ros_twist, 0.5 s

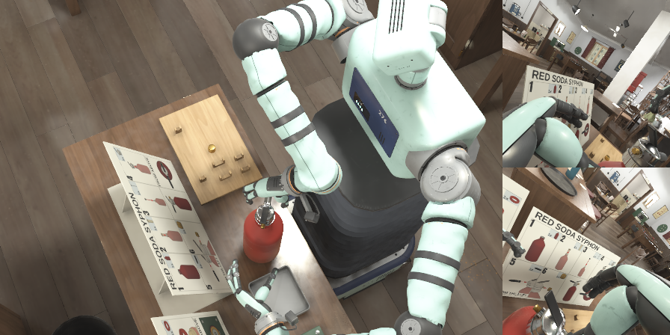R 381 62 337, 0 0 -100, 81 -59 0, 62, tips 13 2 104, 18 76 105, 4 77 105. L 462 168 258, -59 -79 -17, -80 60 0, 78, tips 12 6 104, 18 -85 105, 3 -84 106. Base. Camera 661 491 1677, -19 -35 -91, -90 44 2

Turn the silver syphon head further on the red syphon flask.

right_twist: {linear: {x: 0.004, y: 0.004, z: -0.088}, angular: {x: 0.01, y: 0.00, z: -0.02}}
right_gripper: {position: 0.061}
right_thumb: {thumb_x: 0.000, thumb_y: 0.000, thumb_z: 0.000}
right_index: {index_x: 0.000, index_y: 0.000, index_z: 0.000}
right_middle: {middle_x: 0.000, middle_y: 0.000, middle_z: 0.000}
left_twist: {linear: {x: 0.000, y: 0.000, z: 0.000}, angular: {x: 0.00, y: 0.00, z: 0.00}}
left_gripper: {position: 0.078}
left_thumb: {thumb_x: 0.000, thumb_y: 0.000, thumb_z: 0.000}
left_index: {index_x: 0.000, index_y: 0.000, index_z: 0.000}
left_middle: {middle_x: 0.000, middle_y: 0.000, middle_z: 0.000}
cmd_vel: {linear: {x: 0.000, y: 0.000}, angular: {z: 0.000}}
